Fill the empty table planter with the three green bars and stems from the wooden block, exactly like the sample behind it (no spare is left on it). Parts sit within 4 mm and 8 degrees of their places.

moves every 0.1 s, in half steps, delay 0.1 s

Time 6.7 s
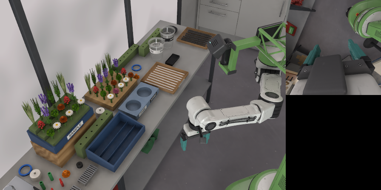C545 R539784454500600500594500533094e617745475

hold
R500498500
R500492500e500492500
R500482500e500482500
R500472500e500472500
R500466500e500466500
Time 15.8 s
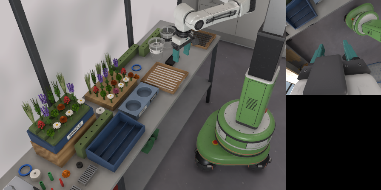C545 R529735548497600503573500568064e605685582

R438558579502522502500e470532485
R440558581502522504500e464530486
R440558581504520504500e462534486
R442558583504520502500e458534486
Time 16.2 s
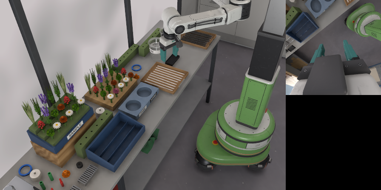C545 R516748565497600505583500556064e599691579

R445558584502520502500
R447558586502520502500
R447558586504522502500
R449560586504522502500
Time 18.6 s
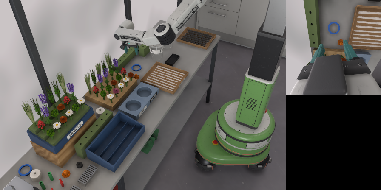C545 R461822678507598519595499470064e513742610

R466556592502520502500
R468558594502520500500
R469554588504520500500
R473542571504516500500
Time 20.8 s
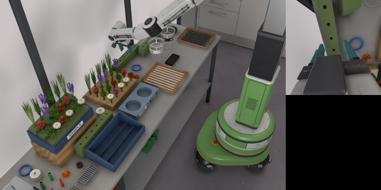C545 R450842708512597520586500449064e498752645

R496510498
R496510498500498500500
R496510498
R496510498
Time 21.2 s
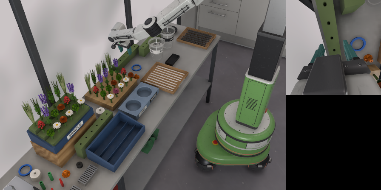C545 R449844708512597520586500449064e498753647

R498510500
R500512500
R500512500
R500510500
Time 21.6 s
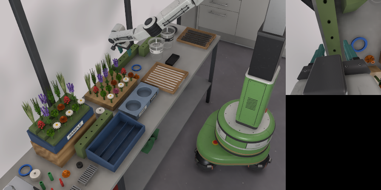C545 R448846708512597520586500449064e499754648

R500510498
R500512498
R500512500
R500512500
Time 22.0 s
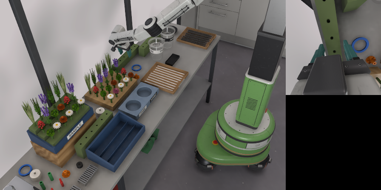C545 R448849708512597520586500449064e499755650

R500510500
R500510500
R500508500
hold
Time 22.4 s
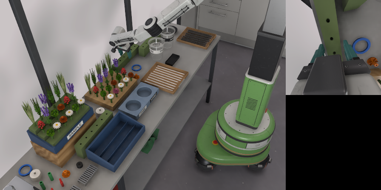C545 R448851708512597520586500449064e500756651

hold
R500500500500500500496
hold
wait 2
R500498500500500500496
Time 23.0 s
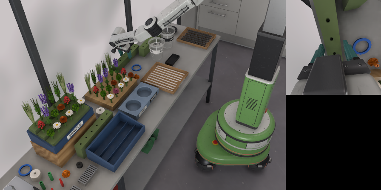C545 R448852708512597520586500449060e500757652

hold
R500500500500500500496
hold
R502500500500500500496
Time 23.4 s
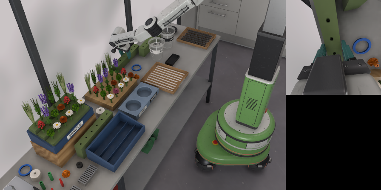C545 R448852708512597520586500449052e500757652

hold
R500498500500500500496
R500498500
R500498500500500500496e496494500
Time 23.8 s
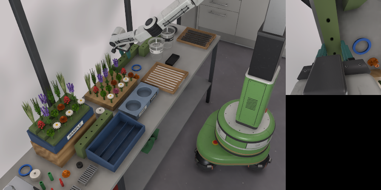C545 R448852708512597520586500449048e500757652

Re496494498
hold
hold
hold
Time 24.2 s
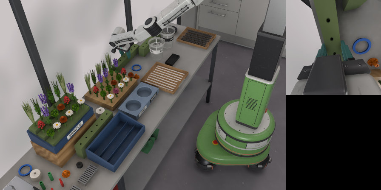C545 R448852708512597520586500449048e499756652

R500474500
R500446500
R500420498
R504410498e487458451
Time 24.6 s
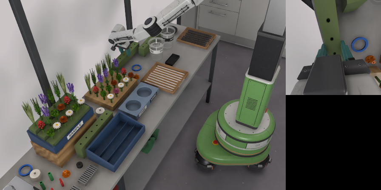C545 R448845708512597520586500449048e498754648

R513406491e492454443
R524408479e501456434
R540414463e514462420
R557420450e526466409
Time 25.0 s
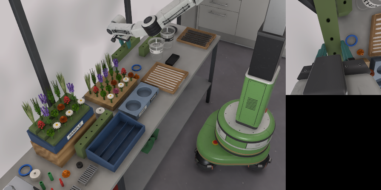C545 R451826705511597520586501449048e497745636

R566432437e540470403
R569444426e550474404
R567462414e560480407
R562476407e569486412
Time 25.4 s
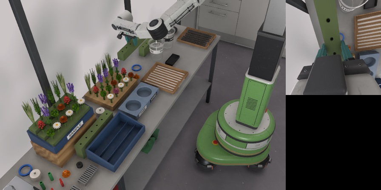C545 R463814693511597520586501449048e505739617

R556490399e576490419
R549500396e578488425
R543508391
R537512391
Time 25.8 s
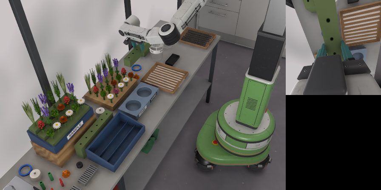C545 R476811670512597520586500449048e520736600

R530514390
R526516389
R524520387
R522520389e563490471
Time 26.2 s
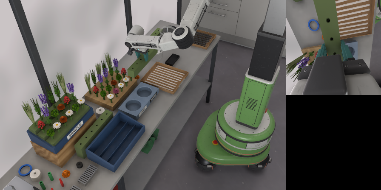C545 R481814650512597521586500449048e537735589

R520520389e558490476
R520518389e554492480
R524518387e552494482
R526516389
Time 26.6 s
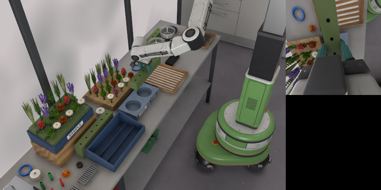C545 R486819624512597521586500449048e550733583

R526516391
R527514397
R525512417
R520508442
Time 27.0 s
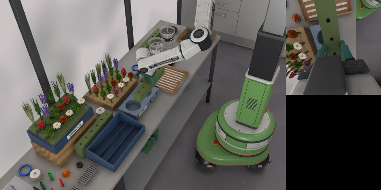C545 R492822602512597521586500449048e559733581

R509504469
hold
R500500500
hold
hold
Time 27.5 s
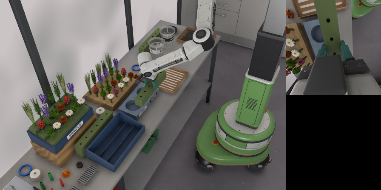C545 R493823596512597520586500449048e562733581

hold
hold
hold
R500498502
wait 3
B500501500
B500506500
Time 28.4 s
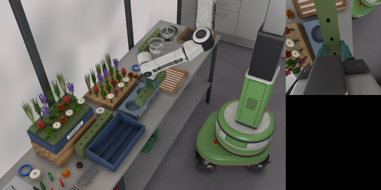C545 R493823596512597520586500449048e562733581

B501514500
R500500498 B501521500
B501528500
B501533500
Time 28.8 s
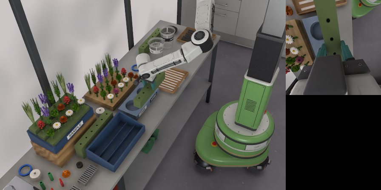C545 R490823592512597520586500449048e559733576

B501538500
B501542500
B501546500
B501548500
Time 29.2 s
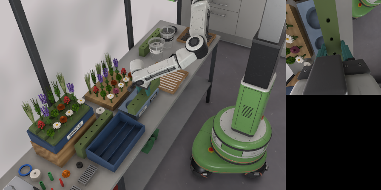C545 R482823578512597520586500449048e550733562

B501548500
B501548500
B501547500
B501545499
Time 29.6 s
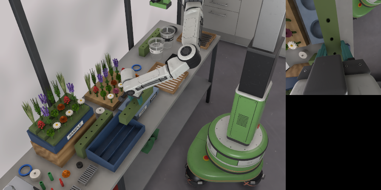C545 R470823560512597520586500449048e539733545

B501541499
B501536500
B501531500
B501525500
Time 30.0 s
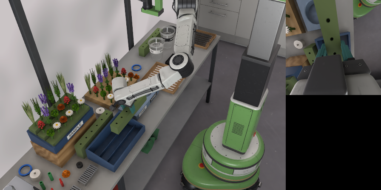C545 R460823545512597520586500449048e529733529

B501518500
B500511500
hold
hold
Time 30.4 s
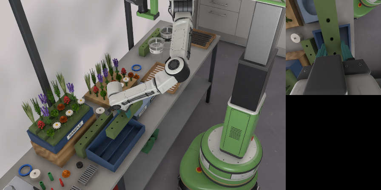C545 R456823538512597520586500449048e525733522

hold
hold
R500500496
R498502482
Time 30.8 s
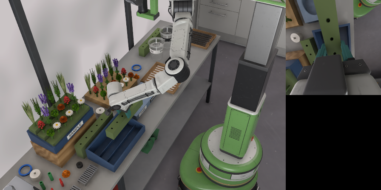C545 R456823538512597520586500449048e525733522

R498504460498500500500
R495508434496500502500
R493510416
R492512408496500502500
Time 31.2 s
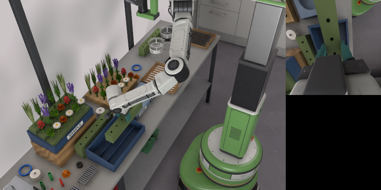C545 R455825530512597519586500449048e524734522

R492512410496500502500
R492516428e475504507
R495516450
R499512474496500500500
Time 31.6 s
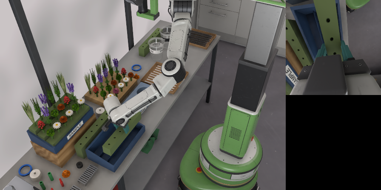C545 R454827514510598518586500449048e520736524

hold
hold
hold
R500512502
